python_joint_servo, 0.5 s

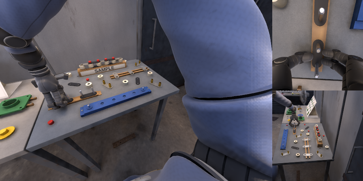R joints 140 -2 -124 108 -41 38 20, 618 178 13, 0 0 -100, -100 -2 0, 24, tips 0 -25 158, 15 22 160, -15 22 160. Torso joints 408. Base. Camera 132 -38 384, 69 -33 -64, -43 -90 0
arm.servo_j([2.452, -0.034, -2.171, 1.877, -0.707, 0.663, 0.345])
arm.gripper.move(0.024)
arm.move_thumb(0.000, -0.025, 0.158)
arm.move_index(0.015, 0.022, 0.160)
arm.move_middle(-0.015, 0.022, 0.160)
torso.move(0.408)
base.move(0.000, 0.000, 0.000)

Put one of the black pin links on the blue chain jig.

arm.servo_j([2.483, -0.017, -2.154, 1.870, -0.725, 0.705, 0.333])
arm.gripper.move(0.009)
arm.move_thumb(0.000, -0.017, 0.155)
arm.move_index(0.015, 0.015, 0.157)
arm.move_middle(-0.015, 0.015, 0.157)
